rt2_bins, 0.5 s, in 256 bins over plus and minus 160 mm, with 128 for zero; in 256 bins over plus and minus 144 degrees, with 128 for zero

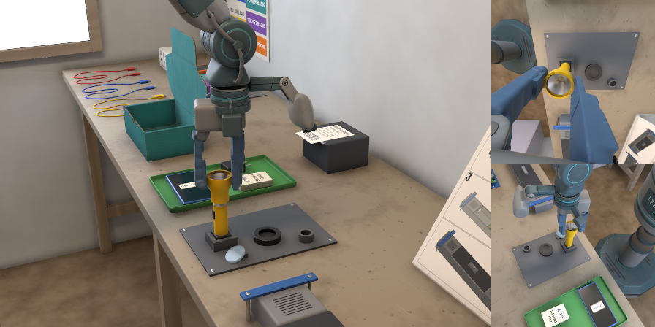R 586 -35 131, -1 1 -100, 95 -32 -1, 44. Camera 209 -918 590, 38 83 -41, 90 -43 -2

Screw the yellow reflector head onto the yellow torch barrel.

0 115 118 128 128 128 78 145
